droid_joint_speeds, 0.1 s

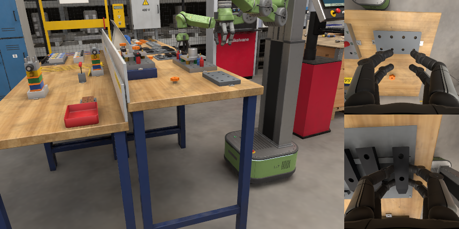R joints 25 -13 83 31 135 126 -69, 481 -385 904, 0 0 -100, -100 0 0, 23, tips 18 -19 145, 18 20 145, -18 20 145, -18 -19 145. L joints 26 16 82 19 70 -158 -46, 529 416 1069, 0 0 -100, -1 100 0, 36, tips 19 26 147, 18 -26 147, -18 -26 147, -18 26 147. Torso joints 733. Base. Camera 1100 1610 1225, -23 -90 -37, -96 26 -4

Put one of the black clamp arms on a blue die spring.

[-0.03, -0.02, 0.21, 0.21, -0.42, 0.66, -0.39, 0.93, 0.000, 0.000, 0.000, 0.000, 0.000, 0.000, 0.000, 0.000, 0.000, 0.000, 0.000, 0.000, 0.00, 0.07, 0.09, -0.14, 0.06, -0.06, 0.05, 0.71, 0.000, 0.000, 0.000, 0.000, 0.000, 0.000, 0.000, 0.000, 0.000, 0.000, 0.000, 0.000, -0.034, 0.000, 0.000, 0.00]
